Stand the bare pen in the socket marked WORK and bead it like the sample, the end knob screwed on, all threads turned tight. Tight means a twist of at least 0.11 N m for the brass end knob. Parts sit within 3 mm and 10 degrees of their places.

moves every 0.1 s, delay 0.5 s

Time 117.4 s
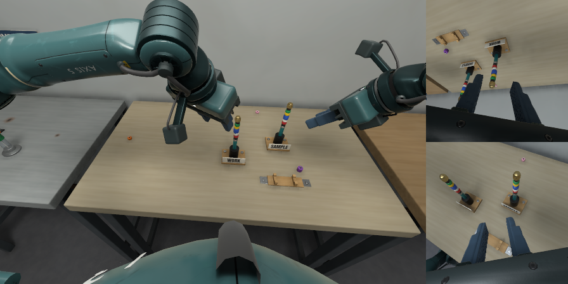C545 R560568335464579550581500558030e632533254 L506565327529587540420498560044e416530312 E505545

done
